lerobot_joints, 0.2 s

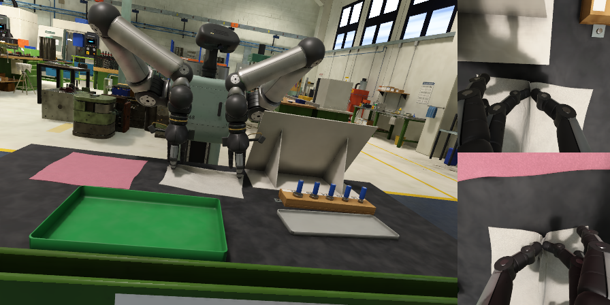R joints 134 24 -119 131 -58 24 16, 389 -93 906, 1 0 -100, -100 4 -2, 0, tips 0 5 142, 23 77 145, 0 21 145, -23 77 145. L joints 136 19 -121 129 -65 27 8, 396 135 908, 2 20 -98, 100 -4 1, 0, tips 0 4 146, 23 -78 145, 0 -12 147, -23 -86 142. Torso joints 602. Base. Camera 1319 -55 1231, -95 15 -26, 11 98 15
{"right_j1.pos": 134.3, "right_j2.pos": 23.8, "right_j3.pos": -118.8, "right_j4.pos": 130.7, "right_j5.pos": -57.8, "right_j6.pos": 23.9, "right_j7.pos": 16.1, "right_grip.pos": 0, "right_thumb_x.pos": 0.0, "right_thumb_y.pos": 4.5, "right_thumb_z.pos": 141.5, "right_index_x.pos": 23.0, "right_index_y.pos": 77.0, "right_index_z.pos": 144.8, "right_middle_x.pos": 0.0, "right_middle_y.pos": 21.4, "right_middle_z.pos": 144.7, "right_ring_x.pos": -23.0, "right_ring_y.pos": 77.0, "right_ring_z.pos": 144.8, "left_j1.pos": 135.9, "left_j2.pos": 19.1, "left_j3.pos": -121.2, "left_j4.pos": 128.9, "left_j5.pos": -65.1, "left_j6.pos": 26.7, "left_j7.pos": 8.4, "left_grip.pos": 0, "left_thumb_x.pos": 0.0, "left_thumb_y.pos": 4.0, "left_thumb_z.pos": 145.7, "left_index_x.pos": 23.0, "left_index_y.pos": -78.4, "left_index_z.pos": 144.7, "left_middle_x.pos": 0.0, "left_middle_y.pos": -12.1, "left_middle_z.pos": 147.3, "left_ring_x.pos": -23.0, "left_ring_y.pos": -85.8, "left_ring_z.pos": 142.0, "t1.pos": 601.8, "forward.pos": 0.0, "left.pos": 0.0, "turn_left.pos": 0.0}

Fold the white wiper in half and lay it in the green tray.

{"right_j1.pos": 134.8, "right_j2.pos": 24.0, "right_j3.pos": -118.5, "right_j4.pos": 130.5, "right_j5.pos": -58.1, "right_j6.pos": 24.8, "right_j7.pos": 15.9, "right_grip.pos": 0, "right_thumb_x.pos": 0.0, "right_thumb_y.pos": 20.2, "right_thumb_z.pos": 130.9, "right_index_x.pos": 23.0, "right_index_y.pos": 77.2, "right_index_z.pos": 144.7, "right_middle_x.pos": 0.0, "right_middle_y.pos": -8.7, "right_middle_z.pos": 130.7, "right_ring_x.pos": -23.0, "right_ring_y.pos": 77.2, "right_ring_z.pos": 144.7, "left_j1.pos": 136.4, "left_j2.pos": 19.3, "left_j3.pos": -120.9, "left_j4.pos": 128.8, "left_j5.pos": -65.5, "left_j6.pos": 27.5, "left_j7.pos": 8.1, "left_grip.pos": 0, "left_thumb_x.pos": 0.0, "left_thumb_y.pos": -9.2, "left_thumb_z.pos": 138.5, "left_index_x.pos": 23.0, "left_index_y.pos": -76.3, "left_index_z.pos": 146.0, "left_middle_x.pos": 0.0, "left_middle_y.pos": 8.0, "left_middle_z.pos": 138.2, "left_ring_x.pos": -23.0, "left_ring_y.pos": -87.8, "left_ring_z.pos": 139.8, "t1.pos": 601.8, "forward.pos": 0.1, "left.pos": 0.0, "turn_left.pos": 0.0}
